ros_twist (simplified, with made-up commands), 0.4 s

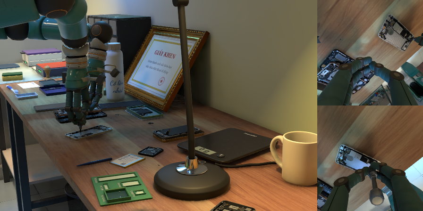R 498 -89 56, 1 0 -100, -69 -72 0, 3, tips 0 -9 145, 12 9 146, -12 13 145. L 562 48 56, -29 -12 -95, -70 -65 29, 0, tips 0 6 145, 12 -4 146, -12 -3 146. Base. Camera 172 -1256 391, 43 87 -25, 90 -45 -2

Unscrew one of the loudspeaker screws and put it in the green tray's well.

right_twist: {linear: {x: -0.001, y: -0.002, z: 0.020}, angular: {x: 0.00, y: 0.00, z: -0.26}}
right_gripper: {position: 0.000}
right_thumb: {thumb_x: 0.000, thumb_y: -0.013, thumb_z: 0.007}
right_index: {index_x: 0.000, index_y: 0.010, index_z: 0.004}
right_middle: {middle_x: 0.000, middle_y: 0.011, middle_z: 0.006}
left_twist: {linear: {x: 0.000, y: 0.000, z: 0.000}, angular: {x: 0.00, y: 0.00, z: 0.00}}
left_gripper: {position: 0.000}
left_thumb: {thumb_x: 0.000, thumb_y: 0.000, thumb_z: 0.000}
left_index: {index_x: 0.000, index_y: 0.000, index_z: 0.000}
left_middle: {middle_x: 0.000, middle_y: 0.000, middle_z: 0.000}
cmd_vel: {linear: {x: 0.000, y: 0.000}, angular: {z: 0.000}}
